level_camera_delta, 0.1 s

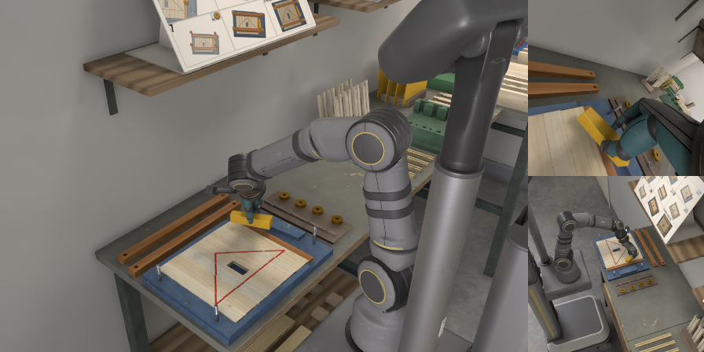R -32 731 993, 0 100 0, 25 0 97, 10, tips 13 23 104, 13 52 105, 6 38 53. Base. Camera 807, 0 53 85, 100 1 0

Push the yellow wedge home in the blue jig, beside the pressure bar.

R545500483499526501490t501512497i502489496m500500500
